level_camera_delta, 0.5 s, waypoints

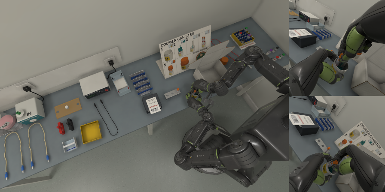R 304 1022 446, 0 100 6, -71 -4 70, 7, tips 15 35 124, 24 57 126, 7 56 125, -10 43 56, -22 42 51. L 313 1075 445, 31 52 80, 94 -3 -35, 48, tips 15 -16 124, 24 -78 125, 6 -78 125, -10 -43 56, -22 -42 51. Base. Camera 1183, -4 93 38, 100 4 0

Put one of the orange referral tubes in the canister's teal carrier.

R500513500500500500493t502511496i498491497m500498499r500500500l500500501 L500500500500500500485t504460487i498522496m499520495r500500500l500500500 B500500500
